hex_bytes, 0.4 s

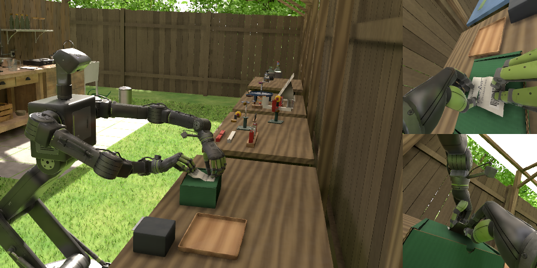R -9 591 1654, 90 41 -13, 38 -90 -21, 0, tips 15 38 123, 20 48 125, 4 51 123, -12 49 121, -27 48 109. L 72 609 1649, 6 100 -4, -49 6 87, 22, tips 15 -29 124, 21 -65 126, 4 -66 125, -12 -66 121, -27 -68 110. Base. Camera 1514, 1 25 97, 100 -5 0

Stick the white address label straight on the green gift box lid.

7F9812813800800800FF47FA7948348038288197FD8198118008008008008008007FC7FD77080080381FC5B800800800800800800800800800800800800800800800800800800
